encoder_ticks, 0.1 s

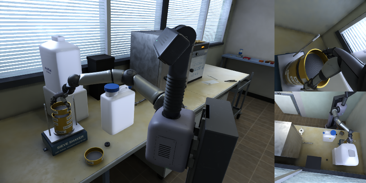R joints 112 24 59 61 -82 -48 34, 690 -108 251, 3 1 -100, 100 9 3, 81, tips 13 -18 99, 18 95 101, 3 95 103, -11 91 102. Torso joints 740. Base. Camera -11 565 769, 30 -86 -41, -93 -35 5
3324,2323,2724,2743,1110,1502,2429,81,13,-18,99,18,95,101,3,95,103,-11,91,102,740,0,0,2048

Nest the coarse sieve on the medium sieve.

3322,2323,2722,2744,1108,1505,2432,81,9,-7,102,18,82,105,3,87,104,-10,83,104,740,0,0,2048
